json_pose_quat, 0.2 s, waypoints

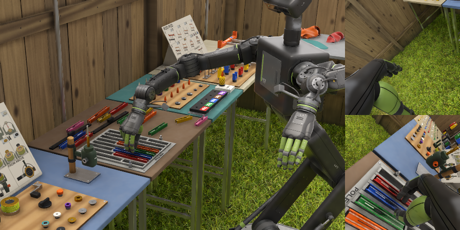R 638 -69 844, 6 -5 -100, 65 76 0, 19, tips 14 30 124, 23 64 125, 6 64 125, -10 43 56, -22 42 51. L 291 529 1058, 0 0 -100, -76 -65 0, 96, tips 15 12 123, 21 -106 124, 4 -106 125, -13 -107 122, -28 -104 102. Base. Camera 1012 1728 1753, -26 -88 -39, -96 28 1
{"right": {"position": [0.638, -0.069, 0.844], "rotation": [0.037, 0.347, 0.937, -0.015], "gripper": 0.019, "thumb": [0.014, 0.030, 0.124], "index": [0.023, 0.064, 0.125], "middle": [0.006, 0.064, 0.125], "ring": [-0.010, 0.043, 0.056], "little": [-0.022, 0.042, 0.051]}, "left": {"position": [0.291, 0.529, 1.058], "rotation": [0.000, -0.909, 0.417, -0.002], "gripper": 0.096, "thumb": [0.015, 0.012, 0.123], "index": [0.021, -0.106, 0.124], "middle": [0.004, -0.106, 0.125], "ring": [-0.013, -0.107, 0.122], "little": [-0.028, -0.104, 0.102]}, "base": [0.000, 0.000, 0.000]}

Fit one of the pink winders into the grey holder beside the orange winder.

{"right": {"position": [0.632, -0.073, 0.863], "rotation": [0.038, 0.301, 0.953, -0.014], "ring": [-0.010, 0.041, 0.060], "little": [-0.022, 0.041, 0.055]}, "left": {"position": [0.290, 0.529, 1.058], "rotation": [0.001, -0.908, 0.418, -0.001]}}
